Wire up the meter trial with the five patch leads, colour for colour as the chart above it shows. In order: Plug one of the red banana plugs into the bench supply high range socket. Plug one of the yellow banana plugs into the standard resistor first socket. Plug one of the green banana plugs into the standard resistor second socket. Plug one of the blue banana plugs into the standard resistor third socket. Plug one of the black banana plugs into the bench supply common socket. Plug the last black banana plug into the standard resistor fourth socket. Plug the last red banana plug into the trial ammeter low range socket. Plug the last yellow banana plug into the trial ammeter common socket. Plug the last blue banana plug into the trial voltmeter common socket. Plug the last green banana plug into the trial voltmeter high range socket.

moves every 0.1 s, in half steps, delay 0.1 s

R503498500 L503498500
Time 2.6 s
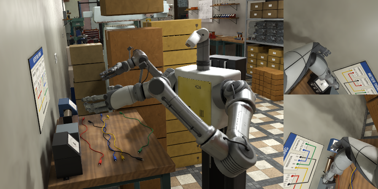C516 R442587681431516429440541568104t509490633i525612635m507613635r489613631e542630734 L455573505426508567564476573104t509510633i525388635m507387635r489387631e567619458

R504494499 L504494499
R504484499e498486501 L504484499e500488500
R503472500e499474498 L504472499e500474500
R503460500e499462498 L503460500e500462500
R504452499e497452503 L503452500e498454501
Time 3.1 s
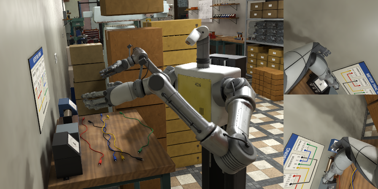C516 R442581681431516429440542568104t509490633i525612635m507613635r489613631e542624734 L455568505426508567564476573104t509510633i525388635m507387635r489387631e567614458

R504446499e494448505 L503446500e497452500
R503450500e494452502 L504450499e497456500
R503456500e498458501 L504456499e500460500
R503458500e500460500 L504460499e500460500
R504456499e498458501 L504458499e500460500
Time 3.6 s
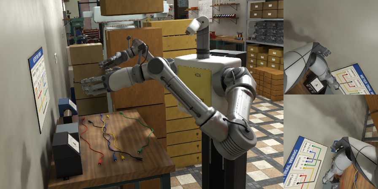C516 R442569681431516429440542568104t509490633i525612635m507613635r489613631e541612735 L455555505426508567564476573104t509510633i525388635m507387635r489387631e566601458

R504460499e500462500 L503460500e500462500
R503462500e500462500 L503462500e500462500
R503460500e497462500 L504460499e500462500
R504460499e497462500 L504460499e500464500
R504460499e500460500 L504460499e500464500
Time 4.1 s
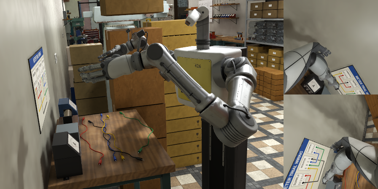C516 R442558681431516429440542568104t509490633i525612635m507613635r489613631e541601735 L455544505426508567564476573104t509510633i525388635m507387635r489387631e566591458

R503458500e498460501 L503460500e500462500
R503458500e497460500 L503460500e500462500
R504464499e500464497 L504464499e501464502
R504474499e506472495 L504472499e504472502
R504484499 Le501484502
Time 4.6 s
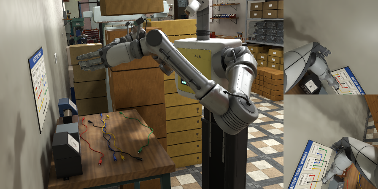C516 R442549681431516429440542568104t509490633i525612635m507613635r489613631e542591734 L455535505426508567564476573104t509510633i525388635m507387635r489387631e567581458

hold
hold
hold
hold
L504496499
B495503502
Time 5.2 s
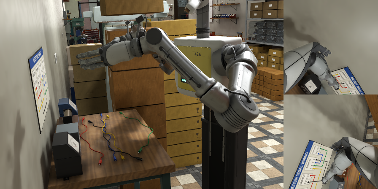C516 R442548681431516429440542568104t509490633i525612635m507613635r489613631e542591734 L455535505426508567564476573104t509510633i525388635m507387635r489387631e567580458

B485508506
B472515511
B461521515
B453526518
B450528519
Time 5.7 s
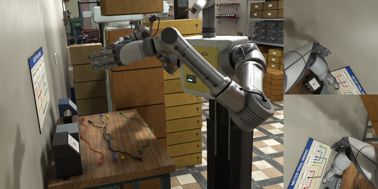C516 R455548678434516427437542566104t509490633i525612635m507613635r489613631e555591735 L474535503424508565561476575104t509510633i525388635m507387635r489387631e593580460

B450527519
B455524517
B464520514
B476513510
B488506505
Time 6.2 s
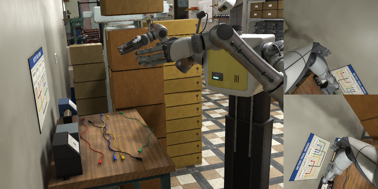C516 R479548674438515423433541562104t509490633i525612635m507613635r489613631e571591737 L510534500420507559557476579104t509510633i525388635m507387635r489387631e625580465

hold
hold
hold
hold
hold
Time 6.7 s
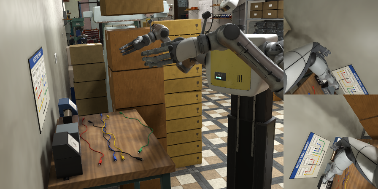C516 R478549673439516423433542561104t509490633i525612635m507613635r489613631e572591738 L508535500420508559556476579104t509510633i525388635m507387635r489387631e626580465

hold
hold
hold
hold
hold
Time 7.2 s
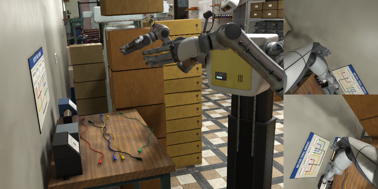C516 R478548673439516423433542561104t509490633i525612635m507613635r489613631e572591738 L509535500420508559556476579104t509510633i525388635m507387635r489387631e626580465

Ri499500500m500496500
Ri497500500m499475496r499483501
Ri494500500m499446477r499454491
Ri493500499m500444458r500434460
Rm501466454r501452443
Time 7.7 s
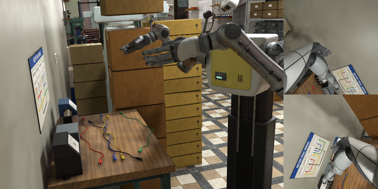C516 R479548674439516423433542561085t509490633i520612635m506570622r488578628e572591738 L510535500420508559556476579104t509510633i525388635m507387635r489387631e626580465

Rm501488473r502480453
Rm501497490
Rm500498494
Rr500500498
Rt500502501i499498501
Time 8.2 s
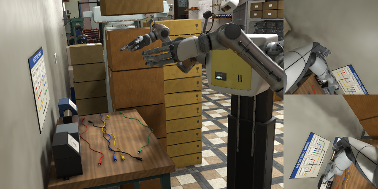C516 R479548674439516423433542561073t509490633i517612634m507547581r490543572e572591738 L510535500420508559556476579104t509510633i525388635m507387635r489387631e626580465

R502496490492496499500t501506501i500491502m500500499
R500496476477492498500t502509501i500487502
R500496476477492498500t502510500i500487500
R502496487489496499500i500490498
Ri500491495
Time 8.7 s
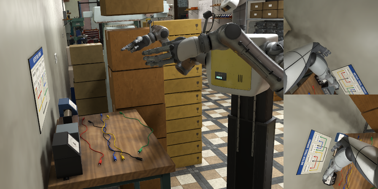C516 R478547669443507418431550553055t510501636i516597636m507547580r489543571e569594736 L509535500420508559556476579104t509510633i525388635m507387635r489387631e626580465

Rt501502498i500491492
R504498502500500500500t501505499i500491490
Rt502509496i500491493
R503498500t502510493i500491496
R506498500t503510490i501490499
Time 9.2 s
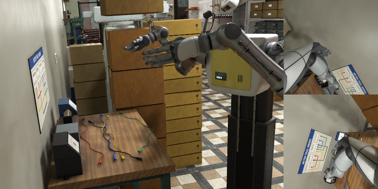C516 R478547669443506418431550552038t512510631i517582624m507547580r489543571e569594736 L510535500420508559556476579104t509510633i525388635m507387635r489387631e626580465

Rt502509492i500495500
Rt502510496i501495500
Rt502509499i501496500
Rt501507500
Rt501505500
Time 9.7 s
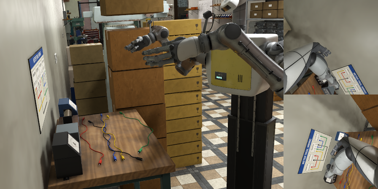C516 R479547670443506418431550552017t516526622i518572624m507547580r489543571e569594736 L510535500420508559556476579104t509510633i525388635m507387635r489387631e626580465

Rt501504500
R503496495494498500500t500501500i500499500
R503494482482494497500t500504499i500494499m500500498r500500499e492506497
R500492466466488495500t500502500i499499500m500501500r499500500e485514492
R501488452450484491500t500504499i500498499r500500499e481524487
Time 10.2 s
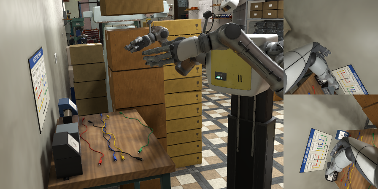C516 R479546667445500416430556545011t516530622i518568623m507547579r489543571e568596735 L510535500420508559556476579104t509510633i525388635m507387635r489387631e626580465

R500480442432478485500t500501500i500502500m500500501r500500501e474532483
R499472440414472477500e470538478
R496464443397468467500e466546473
R488460450384466455500t500499500e461552465
R476460463372460441500e455556457
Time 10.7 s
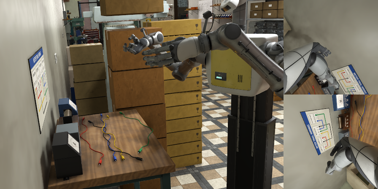C516 R477536651457441432450578463010t517532622i518570623m507547580r489543572e559607729 L510535500420508559556476579104t509510633i525388635m507387635r489387631e626580465

R456468477363456428500e450558451
R433486487360452415500e446560444
R412514487358448403500e442558436
R393550477358444390500
R379588454363444381500
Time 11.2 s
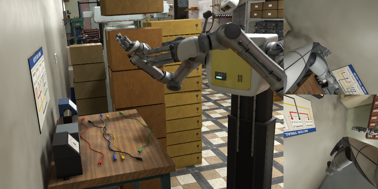C516 R454537647415448491521483404011t516531622i518570623m507547580r489543572e545621714 L509535500420508559556476579104t509510633i525388635m507387635r489387631e626580465

R378622423369446376500
R392654390379450369500
R418676357392456369500e446530425
R451688336406464367500e448522428
R485686333426474371500e450516433
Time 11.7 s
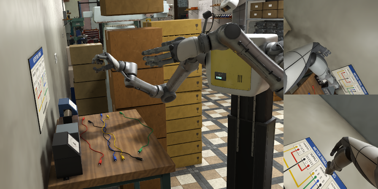C516 R428583614420541456466409478011t516531622i518570623m507547580r489543572e531632692 L509535500420508559556476579104t509510633i525388635m507387635r489387631e626580465

R514680339446484380500e453508440
R540664354464492391500e456502446
R557646374476496402500e458498452
R567628394488498415500e463498458
R567604418498502430500e467496462
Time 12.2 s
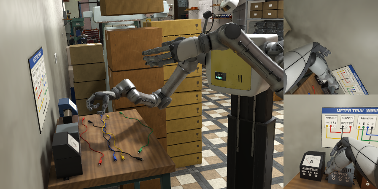C516 R439624578478570432406467496011t516531622i518570623m507547580r489543572e522634678 L510535500420508559556476579104t509510633i525388635m507387635r489387631e626580465

R552576453505504451500e474494473
R528550484508504469500e480492486
R513528500507502483500
R505510503505500493500
hold
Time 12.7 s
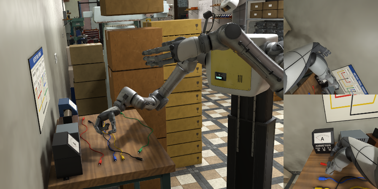C516 R449641569501576435400500499011t516531622i518570623m507547580r489543572e518633674 L510535500420508559556476579104t509510633i525388635m507387635r489387631e626580465

hold
hold
hold
R493534474500502500500
R484572451
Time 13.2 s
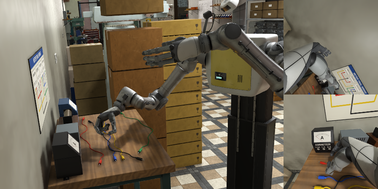C516 R448646566501576436400501499011t516531622i518570623m507547580r489543572e518634672 L510534500420508559556476579104t509510633i525388635m507387635r489387631e626580465

R483590446501502502500
R487588458501504502500e518524447
R496556477
hold
hold
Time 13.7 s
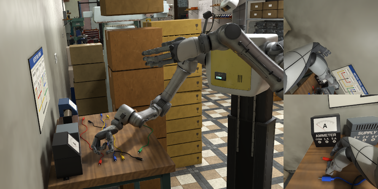C516 R445661558500577436400500501011t516531622i518570623m507547580r489543572e522639662 L510535500420508559556476579104t509510633i525388635m507387635r489387631e626580465

hold
hold
hold
R502498499
R500496500
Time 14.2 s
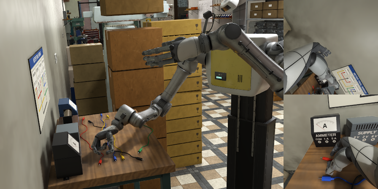C516 R445661558499577436400500501011t516531622i518570623m507547580r489543572e522639662 L510535500420508559556476579104t509510633i525388635m507387635r489387631e626580465

R500496500
hold
hold
R493512482
R484524466
R486528472
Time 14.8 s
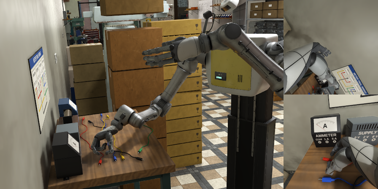C516 R443664554500577436400500501011t516531622i518570623m507547580r489543572e521639657 L510535500420508559556476579104t509510633i525388635m507387635r489387631e626580465

R494526487
R500518497
R501510502
hold
hold
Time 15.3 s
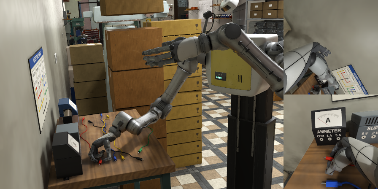C516 R442668552499577436400500501011t517531622i518570623m507547580r489543572e522640655 L510535500420508559556476579104t509510633i525388635m507387635r489387631e626580465

hold
hold
R501500502t500500501
hold
hold
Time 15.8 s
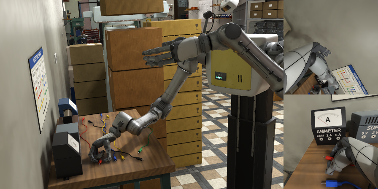C516 R442668552499577436400500501011t516531622i518570623m507547580r489543572e522640655 L510535500420508559556476579104t509510633i525388635m507387635r489387631e626580465

R501504502
R501506502
hold
hold
Rt500501501i500499501
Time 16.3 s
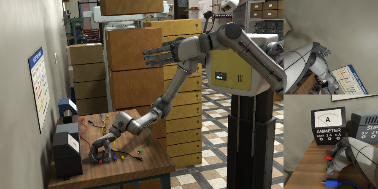C516 R442668552499577436400500501010t517532622i518570623m507547580r489543572e522640655 L510535500420508559556476579104t509510633i525388635m507387635r489387631e626580465

Rt501504501i500496501
Ri500495500
Rt501505500i501494500
Rt501505500i501495500
Ri501495500
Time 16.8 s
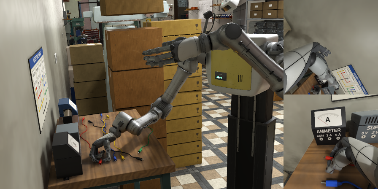C516 R442668552499577436400500501004t517536622i519565624m507547580r489543572e522640655 L510535500420508559556476579104t509510633i525388635m507387635r489387631e626580465

Rt501504501i500495500
Rt500502499i500496498r500500499
Rt501507498i501492496m500500498r500500497
Rt501512496i502488494m500500496
Rt501512497r500500497
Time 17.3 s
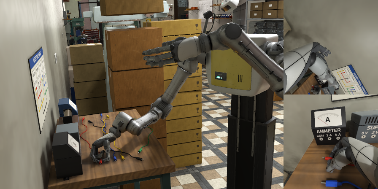C516 R442669552499577436400500501001t518537622i519561624m507547579r489543570e522640655 L510535500420508559556476579104t509510633i525388635m507387635r489387631e626580465

Rt501512497m500500497r500500497
Rt501512497m500500497r500500497
Rt501511497m500500497r500500497
Rt501511497m500500497r500501497
R501500502t501511496m500500497r500501497
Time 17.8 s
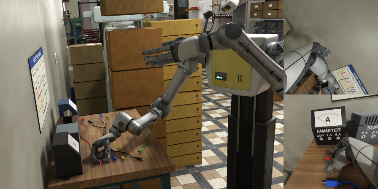C516 R442669552499577436400500501000t518538622i519561624m507547573r489544565e522640655 L510535500420508559556476579104t509510633i525388635m507387635r489387631e626580465

R501484502
R501464502t501511496m500500497r500501497
R509440508500512497500t501508498i502492497m500501497e493496498
R519430518499524493500t500505499i501495498r500501498e504504489
R519434526498532491500t501506498i501494497m500501499e510508481
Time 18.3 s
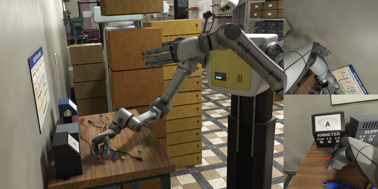C516 R444658554496577436401503510001t518538622i520561624m507548568r489545561e522640655 L510535500420508559556476579104t509510633i525388635m507387635r489387631e626580465

R513442531499534490500t501507498i501493496r500501500
R509452537498534489500t501508497i501492496
R502458546498534489500t501509497i501491495r500501500
R498464552498536489500t501510497i501490495
R495470555496536490500t501511496i502489494
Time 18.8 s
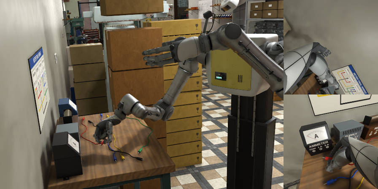C516 R445646564484577438408512538001t518538622i519561624m507548568r489547561e525643650 L510535500420508559556476579104t509510633i525388635m507387635r489387631e626580465

R492478558495536491500t501511496
R488484563495536491500t501511496e501502492
R484490564494536490500t501511496
R481494564495536491500
R478500564495536491500
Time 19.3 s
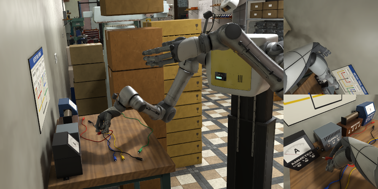C516 R440642580471575441427523565000t518538622i519561624m507548568r489547560e527644648 L510535500420508559556476579104t509510633i525388635m507387635r489387631e626580465

R477506562493536492500
R474512559492536494500e499500493
R473518555492534494500e496498493
R471522552492534494500t501510497i502491496e497498487
R471528546490536495500t501508497i502492496e496498480
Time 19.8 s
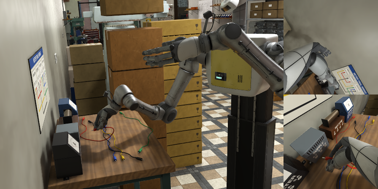C516 R431646598457573448456534583000t518538622i519561624m507548568r489547560e528644646 L510535500420508559556476579104t509510633i525388635m507387635r489387631e626580465

R470532536490536495500t500507498i501493497
R470536529492534497500t501509497i501492496
R463548521493530498500t501510497i501490495
R461554513494522500500t501511497i502489495
R475536508497512500500t501511496
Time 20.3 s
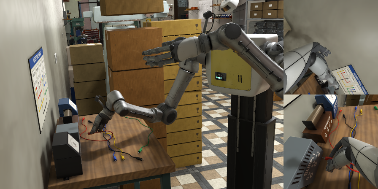C516 R422657605446571455481541589000t518538622i519561624m507548568r489547560e526644640 L510535500420508559556476579104t509510633i525388635m507387635r489387631e626580465

Rt501511496
Rt501509497i502490495
Rt500506498i501494497m500501499
Rt500505498m500501500
Rm500500501
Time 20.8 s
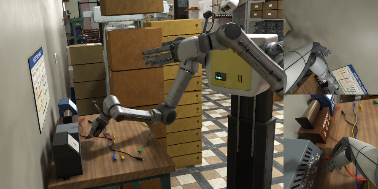C516 R420660605445571457484542589001t518538622i519561624m507549568r489547560e526644640 L510535500420508559556476579104t509510633i525388635m507387635r489387631e626580465

Ri501494497r500499501
R497498500
R490500495
R488500495
R489498496500498500500
